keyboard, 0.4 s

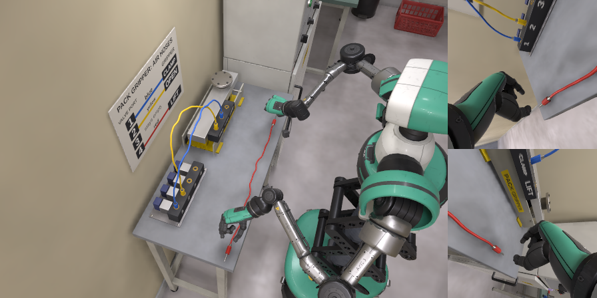R 217 1090 1016, 19 81 55, -91 -6 41, 18, tips 16 24 125, 15 70 125, 6 44 74, -10 40 66, -22 39 60. L 11 1101 449, -20 81 -56, 96 5 -28, 17, tips 15 -24 124, 15 -70 126, 7 -43 74, -10 -41 66, -21 -39 60. Base. Camera 1188, -1 80 60, 100 1 0

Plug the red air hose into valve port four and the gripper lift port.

R> d3 f35 w6 i4 q2 l4 x1 L> d1 f29 s3 k5 e2 x1
